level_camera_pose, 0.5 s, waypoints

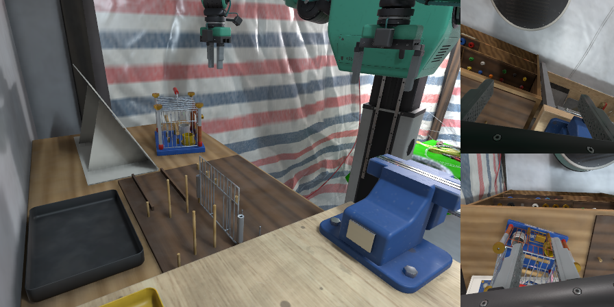R -50 115 1072, 1 100 0, 68 -1 -73, 37. L 351 104 695, 0 100 0, 68 0 -73, 110. Base. Camera 387, 1 39 92, 100 -2 0
R488529518501600500568499427037 L588526424500600500568500427110 B500500500

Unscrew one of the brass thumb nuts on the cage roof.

R488529517500600500568500427037 B584585447
